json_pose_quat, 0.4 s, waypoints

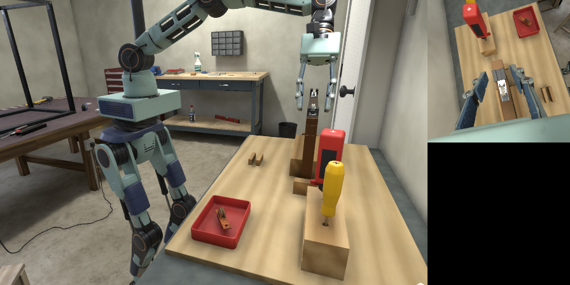R 705 -27 256, 10 -49 -87, -98 -19 0, 55. Camera 835 -728 398, -50 79 -35, 85 53 -3
{"arm": {"position": [0.705, -0.027, 0.256], "rotation": [0.163, 0.747, -0.613, 0.198], "gripper": 0.055}}

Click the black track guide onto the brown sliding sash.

{"arm": {"position": [0.686, -0.030, 0.290]}}
